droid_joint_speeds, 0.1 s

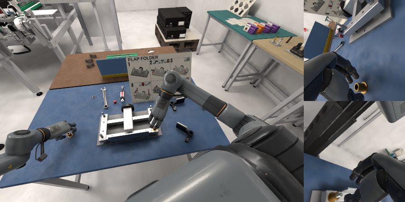R joints 7 50 -14 102 -85 98 69, 377 -187 132, 10 23 -97, -68 73 11, 31, tips 17 23 124, 26 70 125, 6 71 125, -13 40 66. L joints 61 72 -105 92 -9 4 57, 581 252 30, 34 15 -93, -40 92 0, 32, tips 16 -23 123, 26 -71 125, 6 -71 124, -13 -40 67. Torso joints 757. Base. Head -27 50. Camera 119 -34 657, 57 -29 -77, -45 -89 0

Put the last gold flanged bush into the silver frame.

[-0.01, 0.00, 0.00, 0.01, 0.00, 0.00, 0.00, 0.68, 0.000, 0.000, 0.000, 0.000, 0.000, 0.000, 0.000, 0.000, 0.000, 0.000, 0.000, 0.000, -0.03, 0.00, 0.02, 0.02, 0.00, -0.03, -0.01, 0.67, 0.000, 0.000, 0.000, 0.000, 0.000, 0.000, 0.000, 0.000, 0.000, 0.000, 0.000, 0.000, 0.000, 0.000, 0.000, 0.00, 0.00, 0.00]
